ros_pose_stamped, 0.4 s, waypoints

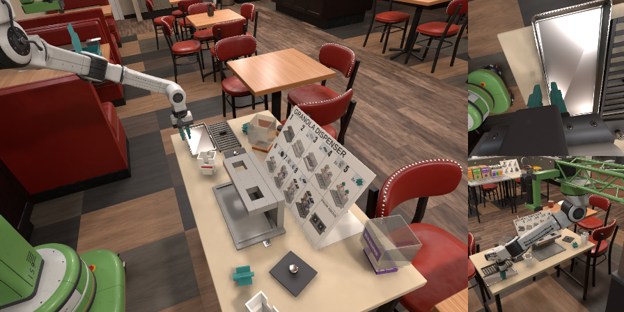R 725 310 803, 0 0 -100, 100 0 0, 20. Base. Camera 678 -813 1549, 18 75 -63, 95 -30 -9
pose: {position: {x: 0.7251, y: 0.3098, z: 0.8033}, orientation: {x: -0.706, y: -0.708, z: -0.001, w: 0.001}}
gripper: {position: 0.0203}
base: {forward: 0.0000, left: 0.0000, turn_left: 0.000}

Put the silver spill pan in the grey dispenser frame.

pose: {position: {x: 0.7257, y: 0.3093, z: 0.7777}, orientation: {x: -0.703, y: -0.711, z: 0.001, w: -0.001}}
gripper: {position: 0.0003}
